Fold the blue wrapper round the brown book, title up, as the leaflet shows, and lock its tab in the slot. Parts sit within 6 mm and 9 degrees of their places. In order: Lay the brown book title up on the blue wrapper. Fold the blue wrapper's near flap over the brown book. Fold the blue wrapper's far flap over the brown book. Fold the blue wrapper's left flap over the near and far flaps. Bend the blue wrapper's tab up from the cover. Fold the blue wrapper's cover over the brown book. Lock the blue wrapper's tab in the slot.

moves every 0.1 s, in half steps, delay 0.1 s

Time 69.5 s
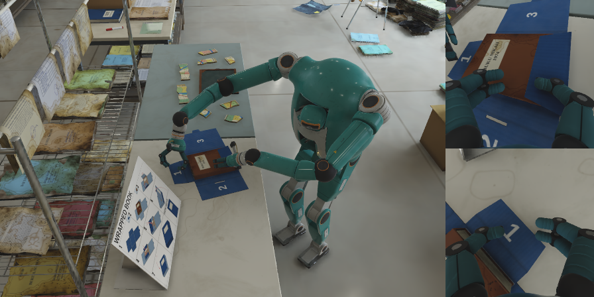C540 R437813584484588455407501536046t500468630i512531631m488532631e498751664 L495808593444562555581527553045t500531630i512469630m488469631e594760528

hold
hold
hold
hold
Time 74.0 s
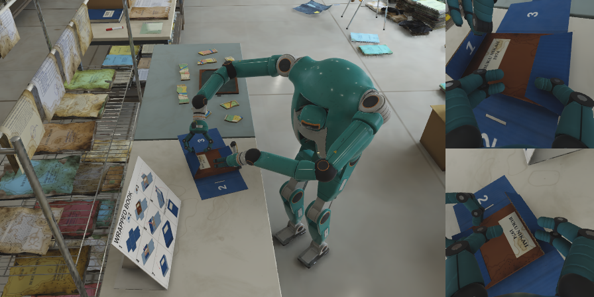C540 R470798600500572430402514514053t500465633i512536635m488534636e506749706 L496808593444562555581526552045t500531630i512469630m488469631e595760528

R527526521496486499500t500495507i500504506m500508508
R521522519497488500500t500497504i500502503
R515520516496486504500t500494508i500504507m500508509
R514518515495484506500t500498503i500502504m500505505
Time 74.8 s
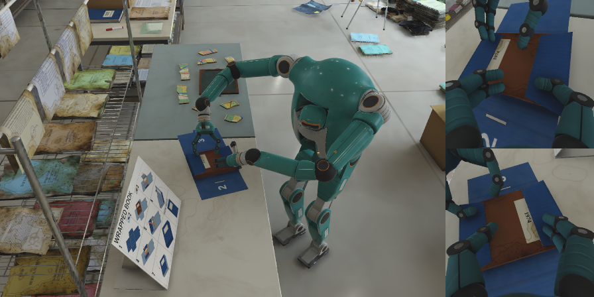C540 R478805606510567427401504490077t500453645i512546646m488550649e511753712 L495808593444562555581526553045t500532630i512469630m488469631e595760528

R505516510497480516500i500506500m500509498
R506516511497482516500t500494500i500506500m500510498
R505516507t500496500i500505500m500509498
R504514504t500496500i500505500m500508498
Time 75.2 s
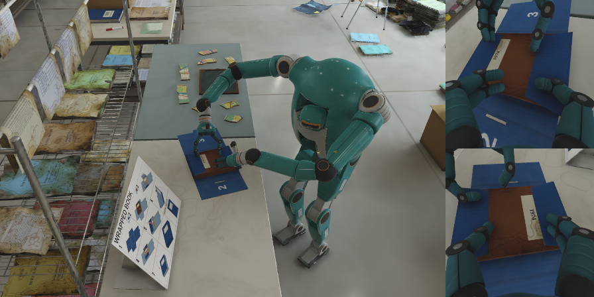C540 R479806608511566426403492478093t500446646i512553647m488559648e513755713 L496807593444562555581527553046t500532630i512469630m488469631e595760528

R504518504t500495500m500505498
R504520504t500494500m500502498
Rt500493500m500499499
R503520503503498503500t500492500m500497500
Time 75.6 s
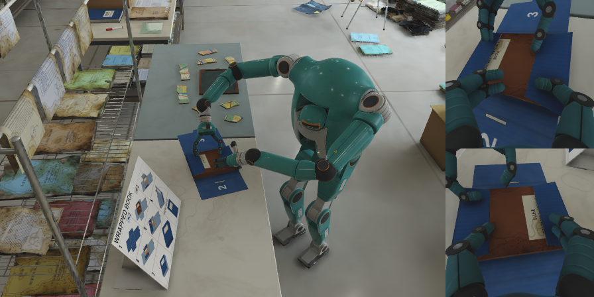C540 R480807608512566426403493478096t500447646i512556647m488564646e513755713 L496808593444562555581527553046t500532630i512469630m488469631e595760528

Rt500491499m500496500
R506522503503500503500t500491499m500495500
R506522503t500498500i500498500m500496501
Rt500503501i500495501m500494502
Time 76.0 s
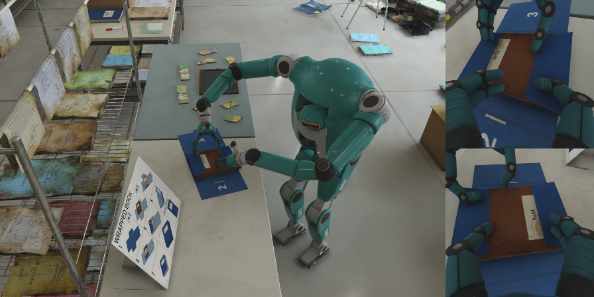C540 R480807608512566426403494478095t500446646i512556647m488561645e513755713 L496808593444562555581526553045t500532630i512469630m488469631e595760528

Rm500494502
R503520503t500501500i500497500
Rt500499500i500500499m500496501
Rt500498500i500502499m500498500
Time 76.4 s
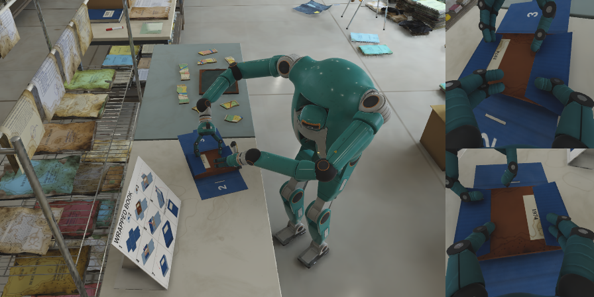C540 R480807608512566426403494478090t500448646i512552647m488558647e513755713 L496808593444562555581526553045t500531630i512469630m488469631e595761528

R497502500500500500500t500497500 Lt500503501
Ri500502500m500497500
hold
hold
hold
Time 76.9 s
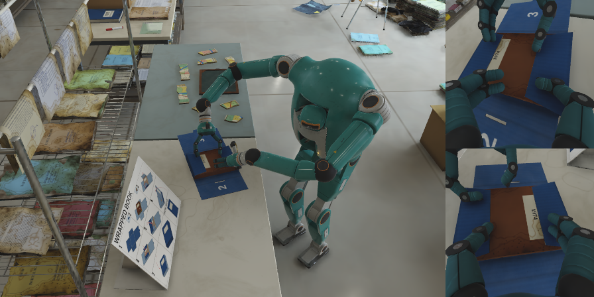C540 R480807608513566426403494478093t500446646i512554647m488557646e513755713 L495808593444562555581526553046t500532630i512469630m488469631e594760528

Rt500499500
Rt500497500i500502500m500499500
Rt500494500i500505500m500502500 Lt500501501
Rt500493500i500506500m500503500
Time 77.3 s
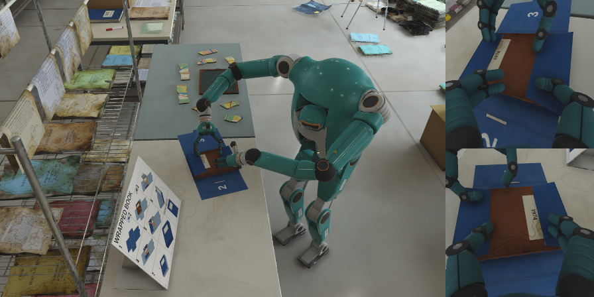C540 R480806608512566426403493478096t500444646i512556647m488557646e513755713 L495807593444562555581527553046t500532630i512469630m488469631e595760528

Rt500494500m500504500
Rt500495499m500504500
hold
Rm500503500
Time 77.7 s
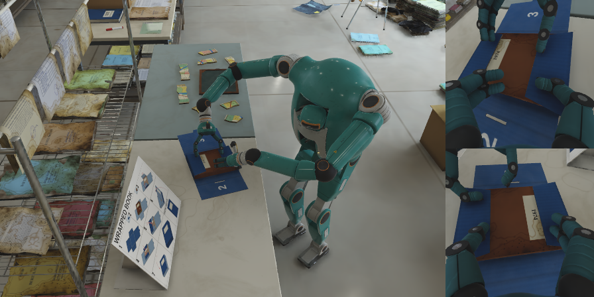C540 R480806608512566426403493478106t500437645i512560647m488561647e513755713 L495807593444562555581527553046t500532630i512469630m488469631e595760528

hold
hold
hold
R500516500501500501500
R501528501 L500512503497498503500t500501501
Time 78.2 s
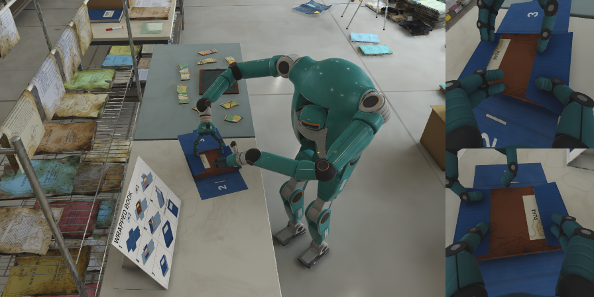C540 R480807608512566426403493478107t500437645i512560647m488562647e513755713 L495807593444562555581527553046t500532630i512469630m488469631e594760528

R503530503503500503500t500501501m500500499 L503498497499492501500
Rt500502501 L504482490501484499500
Rm500499500 L506470481503476497500
L509470475504470496500t500500499
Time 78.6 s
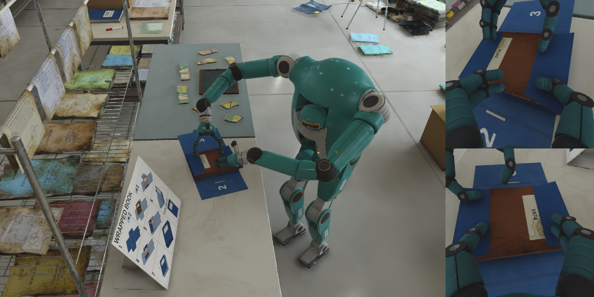C540 R480807608513566426403495478108t500436645i512560647m488562646e513756713 L496805592440562551576526559047t500533631i512469630m488469631e597759525

Rt500503502 L510484474505466494500
Rm500498501 L510496474505466494500
Rt500503502 L511502473505466494500t500500499
Rt500503501 L511502473505464494500
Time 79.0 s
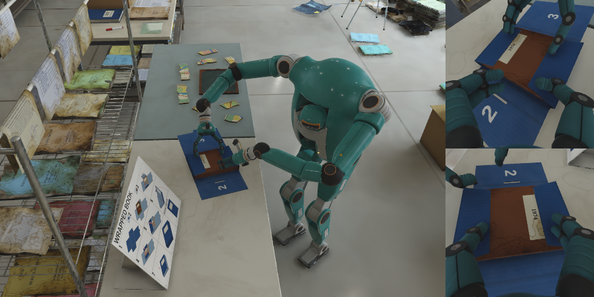C540 R480807608513566426403495478108t500437645i512560647m488562646e513756713 L499802586432563537561520577046t500532630i512469630m488469631e602764523

Rt500504501m500497501 L510502471507464493500
L508502473507466493500
L510504474505466494500
Rt500504501m500496501 L510504474505464494500
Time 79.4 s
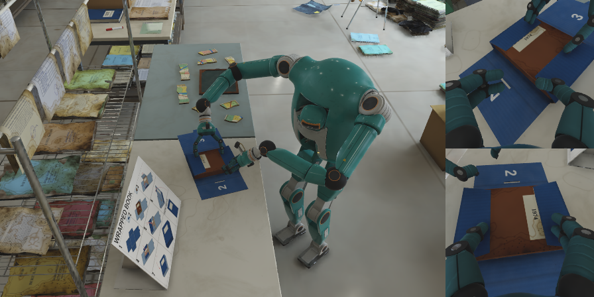C540 R480807608513566426403495478108t500437645i512560647m488563646e513756713 L501802579427565522539514591046t500532630i512469630m488469631e606770525

L508502473505464494500
Rt500505501m500495501 L508502473507466493500
L508502473507466493500
L511504473504466493500
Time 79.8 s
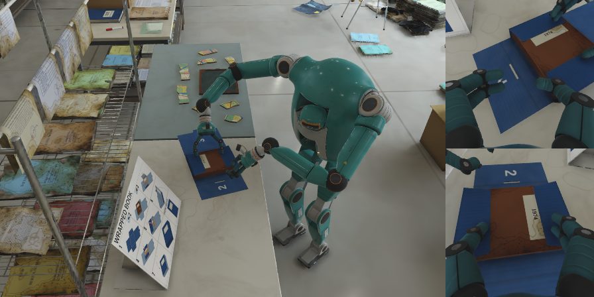C540 R480807608513566426403495478107t500437645i512560647m488563646e513756713 L504803573427568506515508599046t500532630i512469630m488469631e608775528

Rm500494501 L508504473504466493500
Rt500506502 L508508473507466493500
L508514473507464493500e495506512
Rm500494501 L508520470504464493500e490496505
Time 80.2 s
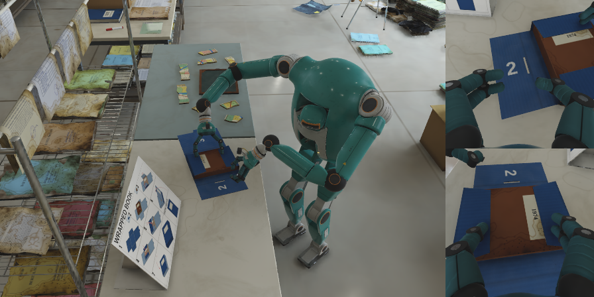C540 R480807608513566426403495478107t500437645i512560647m488562646e513756713 L507804567431572491490503599046t500532630i512469630m488469631e607777531

L507526471504466493500e487486496
Rt500506502 L507534471505468494500e487484494
Rt500507502 L504532474504474496500e490488493
Rm500494502 L503524481503482494500e493492499
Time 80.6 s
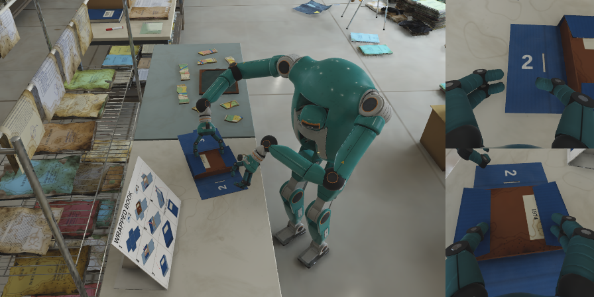C540 R480807608513566426403495478107t500437646i512560647m488561646e513756713 L509810560438575477466500594046t500532630i512469630m488469631e605774530

L502514489501490496500e496496499
Rt500507501
hold
Rm500493501
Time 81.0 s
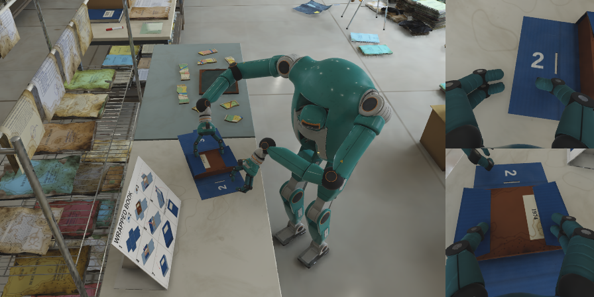C540 R480807608513566426403494478106t500437646i512560647m488562647e513756713 L510812558441576474460500592046t500532630i512469630m488469631e604774530

Rt500507501
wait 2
Rt500508502
Rm500493501 L497504500
L494506500
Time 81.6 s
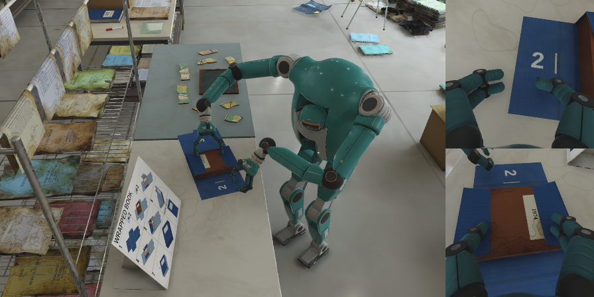C540 R480807608513566426403494478106t500437645i512560647m488561647e513756713 L509812558441576474460500592046t500532630i512469630m488469631e604774530

hold
Rt500509502
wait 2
L493516505500502500500
L489528509503502500500e496500504
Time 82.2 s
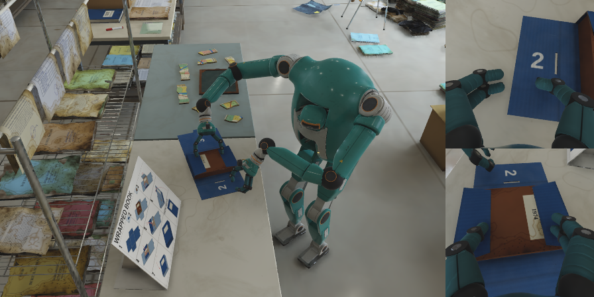C540 R480807608513566426403495478106t500437645i512560647m488561647e513756713 L509812559441576474460500592046t500532630i512469630m488469631e604774531

L493528507e496498502
L494518503e497496500
L497512503e496492499
Rm500493501 L497508506e493490496
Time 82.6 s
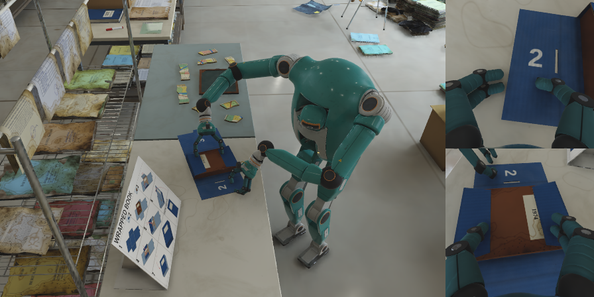C540 R480807608513566426403495478106t500438646i512560647m488561647e513756713 L508816560441576475461500592047t500532630i512469630m488469630e603773531

L495508512e489490498
L494506516e486490501
Rt500509501 L494502513e487488499
L496498507m500502501e491486495
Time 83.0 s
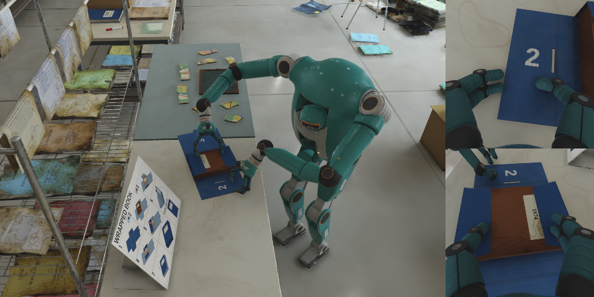C540 R480807608513566426403495478106t500438646i512560647m488561646e513756713 L507816562441577475461500592048t500532630i512469630m488467630e600770530

L497494503m500504501e494484492
Rm500492501 L497492500m500505500e494482489
L500494492m500506499
L502500486m500506499
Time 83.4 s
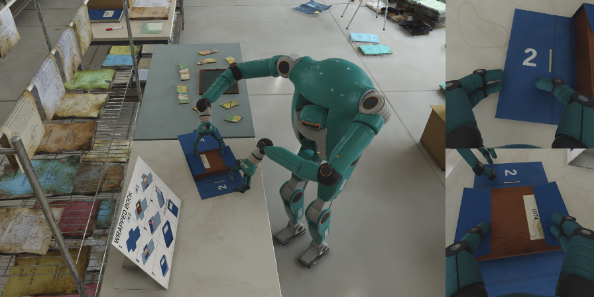C540 R480807608513566426403494478106t500438645i512560647m488561646e513756713 L507815562441577475461500592048t500532630i512469630m488466632e599767528

L501510487m500505499
Rt500509502 L500520494m500500499
L496516507m500498500
L492506517e485490508
